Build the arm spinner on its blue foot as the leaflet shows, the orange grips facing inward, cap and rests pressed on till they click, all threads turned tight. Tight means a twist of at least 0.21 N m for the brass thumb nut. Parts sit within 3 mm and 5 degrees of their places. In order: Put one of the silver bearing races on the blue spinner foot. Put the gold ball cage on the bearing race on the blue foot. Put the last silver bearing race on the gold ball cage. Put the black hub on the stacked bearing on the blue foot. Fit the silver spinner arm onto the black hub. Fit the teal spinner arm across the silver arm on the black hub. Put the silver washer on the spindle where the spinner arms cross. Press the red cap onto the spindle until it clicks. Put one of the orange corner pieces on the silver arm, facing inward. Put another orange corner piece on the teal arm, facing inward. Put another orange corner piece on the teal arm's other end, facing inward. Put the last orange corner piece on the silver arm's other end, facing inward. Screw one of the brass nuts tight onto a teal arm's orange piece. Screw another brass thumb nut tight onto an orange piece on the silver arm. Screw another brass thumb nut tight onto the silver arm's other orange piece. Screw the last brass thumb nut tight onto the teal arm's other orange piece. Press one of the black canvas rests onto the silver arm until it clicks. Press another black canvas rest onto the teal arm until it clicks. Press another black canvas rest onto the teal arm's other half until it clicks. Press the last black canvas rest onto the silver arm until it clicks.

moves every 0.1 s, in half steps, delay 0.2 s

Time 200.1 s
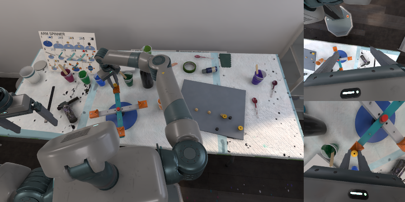C558 R420742428500600500421500438027e496661391 L380653319500600500402500481128e305605284

R501498498500644500500
R501496498500640500500e492502498
R501496498500616500500
R502498497500474500500
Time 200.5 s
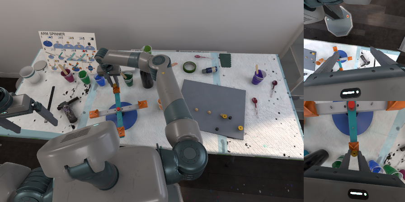C558 R420742428501600500402501520028e496662391 L380653319500600500402500481128e305605284

hold
hold
hold
R504498498
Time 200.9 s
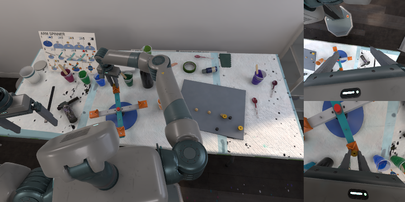C558 R420742428500600500401500516026e496662391 L380653319500600500402500481128e305605284

R504498498500498500500
R504498498500512500500
R504498498500524500500
R504498498500532500500
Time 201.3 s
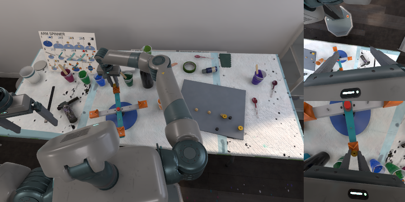C558 R420742428500600500401500510026e496662391 L380653319500600500402500481128e305605284

R503496499500532500500
R503496499500524500500
hold
hold
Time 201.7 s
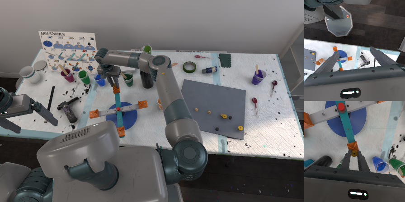C558 R420742428501600500403501526025e496662391 L380653319500600500402500481128e305605284

hold
hold
R501498498500512500500
R501498498500522500500
R501498498500522500500
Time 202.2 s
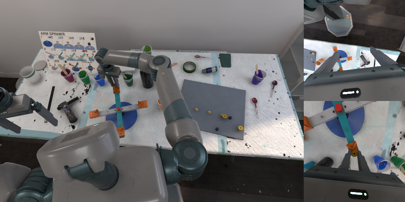C558 R420742428501600500404501528025e496662391 L380653319500600500402500481128e305605284

hold
hold
hold
hold
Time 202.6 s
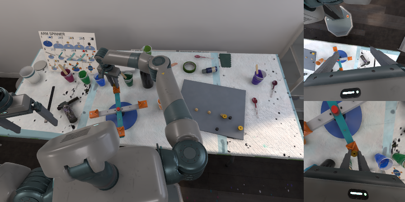C558 R420742428501600500407501537025e496663391 L380653319500600500402500481128e305605284

R501496498502512501500
R501496498502522501500e496496500
R504496498502522501500
hold
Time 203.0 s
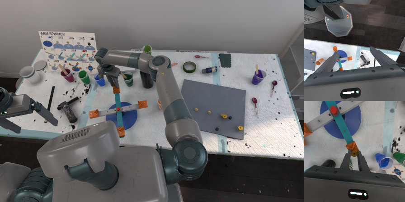C558 R420742428501600500408501539025e496663391 L380653319500600500402500481128e305605284

hold
R501498498
hold
hold
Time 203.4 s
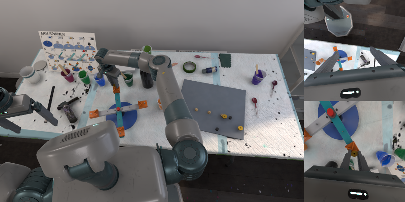C558 R420742428501600500411500546025e496662391 L380653319500600500402500481128e305605284

hold
R501498498500512500500
R501498498500522500500
R501496498500522500500
hold
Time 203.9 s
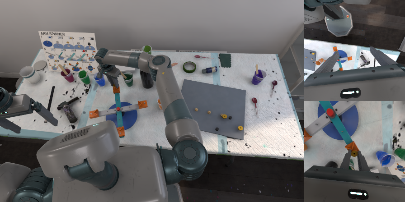C558 R420742428501600500412501548025e496662391 L380653319500600500402500481128e305605284

hold
hold
hold
R504498498500502500515
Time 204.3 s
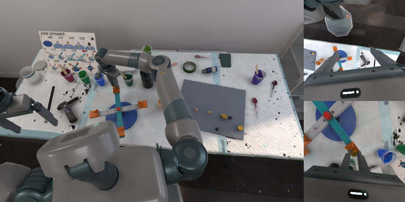C558 R420742428501600500416501554025e496662391 L380653319500600500402500481128e305605284

hold
R504498498500502500500
hold
R503496499
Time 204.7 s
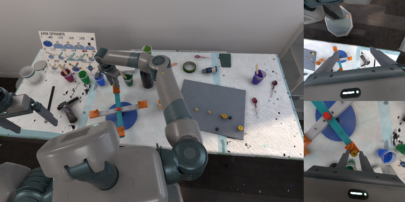C558 R420742428501600500417501555040e496662391 L380653319500600500402500481128e305605284

R503486499
R507470497
R527456493
R558446488
R602450484500496500500e610468514
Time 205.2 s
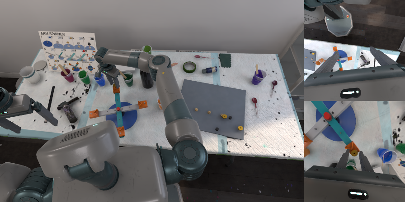C558 R420740428501600500417501555040e497660392 L380653319500600500402500481128e305605284

R639460478499490502500e649470512
R667474473499480502500e666476506
R679486469497474501500e679486492
R684492468498466499500e676490481
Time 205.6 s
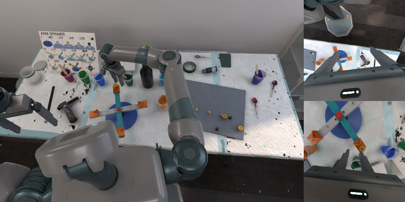C558 R435733426500600501415500553040e518655394 L380653319500600500402500481128e305605284

R684496465498462499500e671494471
R685500463498458499500e672498458
R684500460498458499500e669498447
R685498459498458499500e663496436
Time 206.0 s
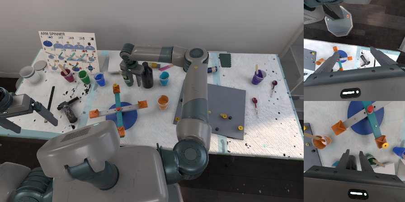C558 R463732421500600501407500538040e546654390 L380654319500600500402500481128e305606284

R684500456498458499500e658498426
R682500452498458499500e655494415
R679498448498456499500
R679498446498456499500
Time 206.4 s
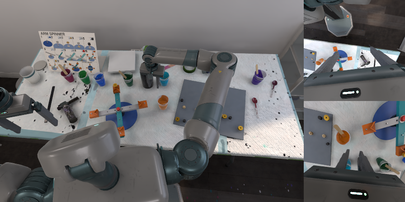C558 R487732416500600501402500519040e565653383 L380653319500600500402500481128e305605284

R677498440498458499500
R677500437498458499500
R674500434498458499500
R672498430498458499500
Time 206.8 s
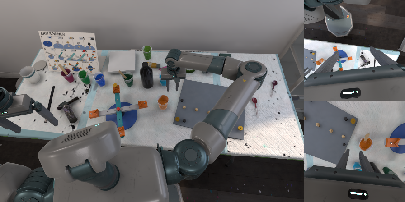C558 R515732409499600501400500495040e589653367 L380653319500600500402500481128e305606284

R670498424499458497500
R666498420499458497500
R665498414499458497500
R661498409500458500500
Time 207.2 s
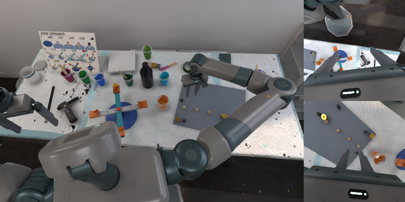C558 R545732397499600500404500471040e611653339 L380653319500600500402500481128e305606284

R660498407500458500500
R658498403500458500500
R658500403499458497500e535500335 Le499500502
R655510404499458497500
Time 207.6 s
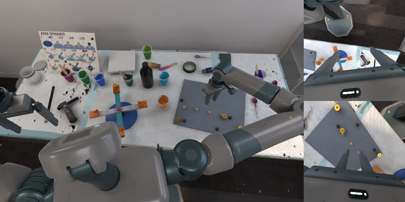C558 R570732384499600500413499450040e622653313 L380653319500600500402500481128e305606284

R651524406499460497500
R639552410500464500500
R624578420500472500500e499500404
R595600438500480500500e498504445
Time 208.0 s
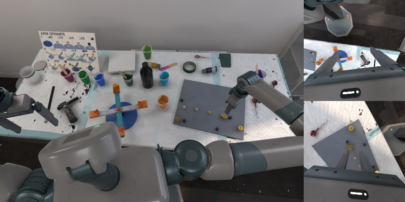C558 R592733372500600500425500434040e625653294 L380653319500600500402500481128e305606284

R568610456499488497500
R539604474
R521592484501496498500
R508570491
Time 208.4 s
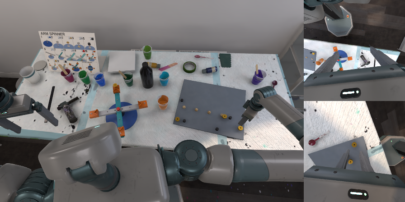C558 R609749361499600500434499425040e625653283 L380653319500600500402500481128e305606285

R503552495
R499530497
hold
hold
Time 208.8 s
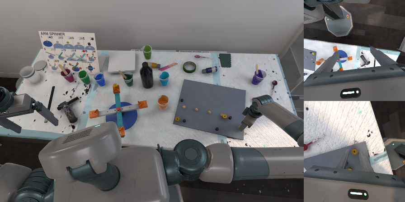C558 R611761360499600500435499424040e625653287 L380653319500600500402500481128e305606285

hold
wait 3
R496496500
hold
hold
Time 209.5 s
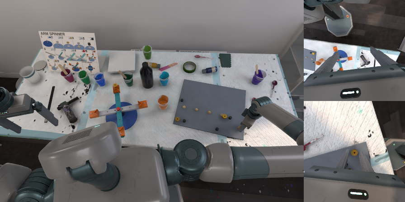C558 R611762360499600500435500424040e625653287 L380653319500600500402500481128e305606285

hold
hold
R498508499
R497518498
R497524498
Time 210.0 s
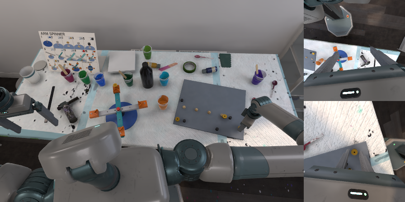C558 R611762360499600500435500424040e625653287 L380653319500600500402500481128e305606285

R497520498
R498512499
hold
hold
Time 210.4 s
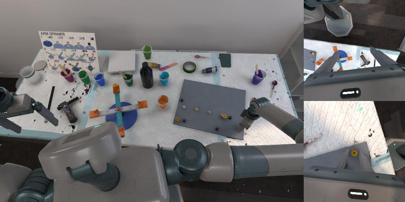C558 R610766360499600500435500424040e625653289 L380653319500600500402500481128e305606285

hold
R498500499
R498500499500502500460
hold
hold
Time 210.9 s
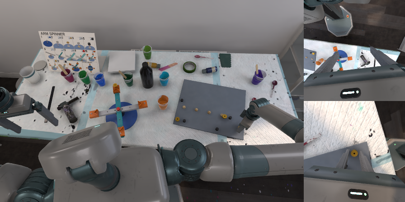C558 R610766360499600500435500424040e625653290 L380653319500600500402500481128e305606285

hold
R499496497
R499486497e499508490
R499470497e500504484
R498444499e500502472
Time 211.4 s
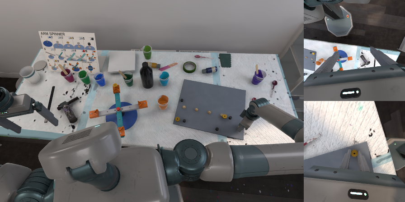C558 R610766360499600500435500424027e625653289 L380653319500600500402500481128e305606285

R493418500501496498500e501494463
R479386504500484500500e500496461
R460364509500468500500e500496469
R433364516500446500500e500496496
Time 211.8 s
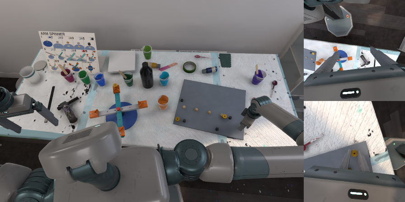C558 R610758360500600500435500424027e625653284 L381653319500600500402500481128e305606285

R408378522498424499500e502496520
R384410527498408499500e502498552
R370436530498398499500e500502574
R361462531500394500500
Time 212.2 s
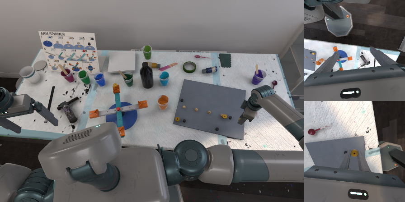C558 R600738363500600501459500409027e625653285 L380653319500600500402500481128e305606285

R357478534500392500500
R355490533499392502500
R354496534499392502500
R354498534499394502500
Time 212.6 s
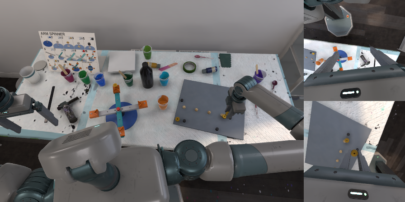C558 R579732368501600500515500401027e624652300 L380653319500600500402500481128e305605285

R354498534501394503500
R354498534501394503500
R354496534502394501500e442502652
R354496534502394501500e431500652
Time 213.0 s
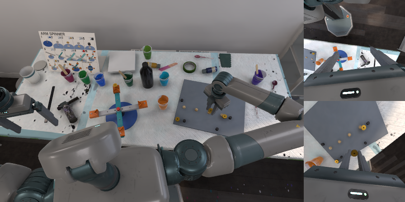C558 R557732374500600499566499425027e619653322 L380653319500600500402500481128e305605285

R354496534500394500500e421496653
R354498534500394500500
R354498534499394502500
R354498534499394502500
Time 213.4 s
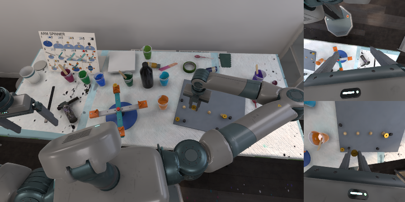C558 R537732378500600500594499466027e611653339 L380653319500600500402500481128e305606284

R355498533501394503500
R356498535502394501500
R354498534502394501500e371494612
R351498535502396501500
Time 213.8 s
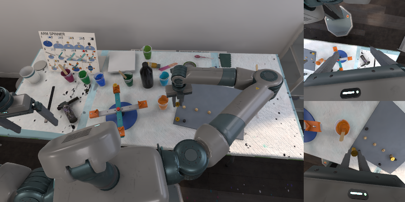C558 R515732384501600499598500522027e595653361 L380653319500600500402500481128e305605284

R351496535501404503500
R357498534499424502500
R368502531501444503500
R389512527502466501500
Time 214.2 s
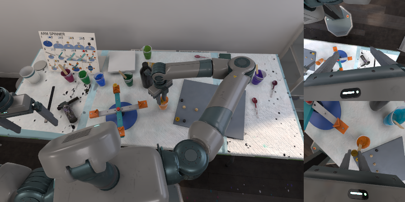C558 R489732390501600500567500574027e569653381 L380653319500600500402500481128e305606284

R412520520
R442526512
R468526507
R486520503
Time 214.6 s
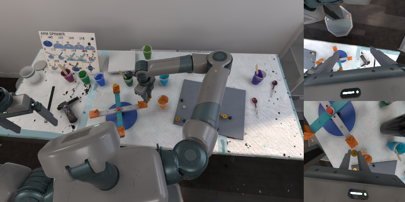C558 R472734395501600500551500586027e554655387 L380653319500600500402500481128e305606284

hold
hold
R501500498
hold
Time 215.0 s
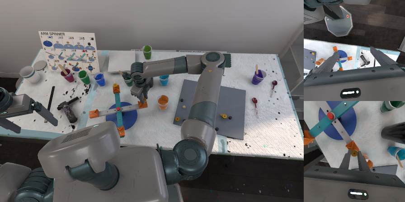C558 R469737396500600500551500586027e552657388 L380653319500600500402500481128e305606284

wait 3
R504498498
hold
hold
R504498498
hold
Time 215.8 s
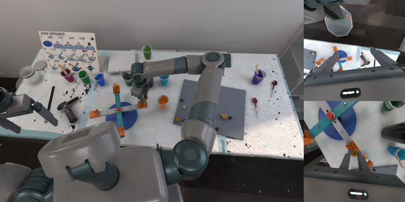C558 R469738395500600500551500586027e553657388 L380653319500600500402500481128e305606284

hold
R501500498
R499504497
R499508497
R499512497
R501512498
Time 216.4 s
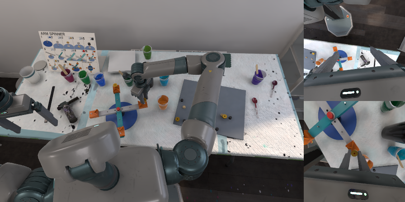C558 R469738395500600500551500586027e553657388 L380653319500600500402500481128e305606284

R502514497
R502510497
R502508497
R501504498
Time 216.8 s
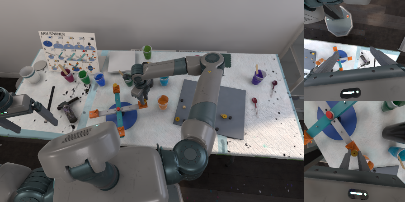C558 R469740395500600500551500586027e552658388 L380653319500600500402500481128e305606284

R501502498
hold
hold
hold
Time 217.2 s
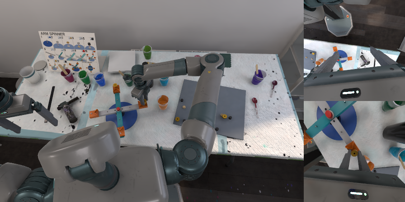C558 R469741395500600500551500586027e552659388 L380653319500600500402500481128e305606284

hold
R501500498500508500500
R501500498500544500500e497500501
R501500498500586500500
R501500498500620500500
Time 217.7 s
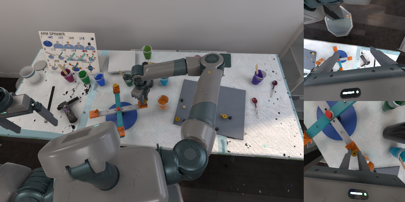C558 R469741395500600500551500586027e552659388 L380653319500600500402500481128e305606284

R501498498500636500500
R501498498500642500500e501516498
R503498499500644500500
R503500499500646500500
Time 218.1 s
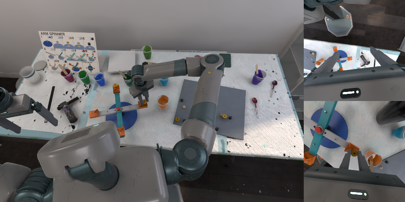C558 R469741395500600500591500541027e552661388 L380653319500600500402500481128e305605284

R503500499500646500500e501514498
R503498499500646500500
R504498498500646500500
R504498498500646500500
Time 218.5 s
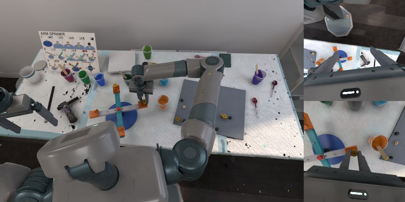C558 R469741395500600500597500474027e553663387 L380653319500600500402500481128e305605284

R504498498500646500500e499518497
R503498499500646500500
R503498499500646500500
R503498499500646500500e499518497
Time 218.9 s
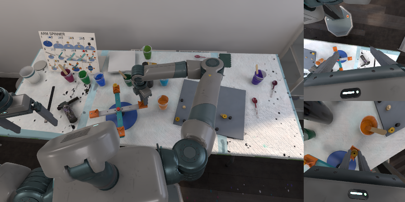C558 R469741395500600500542500409027e553666387 L380653319500600500402500481128e305605284

R503500499500646500500
R503500499500646500500
R504500498500646500500e499516497
R504498498500646500500
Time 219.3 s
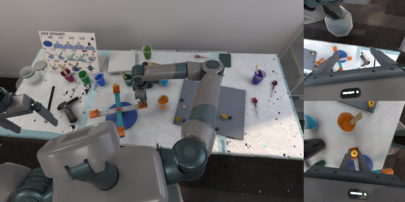C558 R469741395500600500467500406027e553669386 L380653319500600500402500481128e305605284

R504498498500646500500
R503498499501646498500
R503500499500646500500
R503500499500646500500e498522496
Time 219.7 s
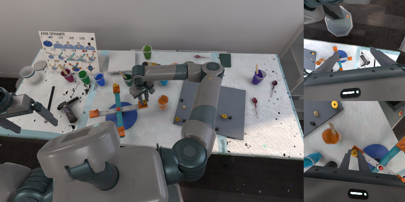C558 R469742395500600500410500456027e554671386 L380653319500600500402500481128e305605284

R503500499500646500500
R501500498500646500500
R501500498500646500500e495520497
R501498498500646500500
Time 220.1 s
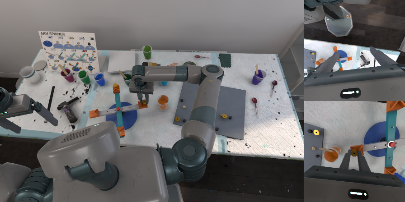C558 R469742395500600500405500532027e553675385 L380653319500600500402500481128e305605284

R501500498500638500500
R501500498500602500500
R501500498500560500511
hold
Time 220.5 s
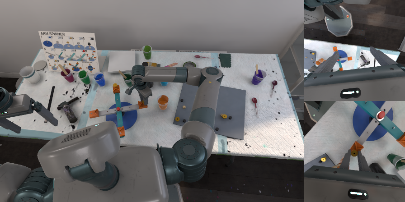C558 R469742395500600500453500588027e553678384 L380653319500600500402500481128e305605284

hold
hold
R501498498500494500500
R501498498500456500500
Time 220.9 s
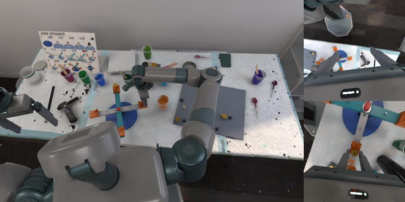C558 R469742395500600500470500595038e553679384 L380653319500600500402500481128e305605284

R501498498500410500500
R501498498500374500500e503474507
R504498498500356500500
R503496499500350500500
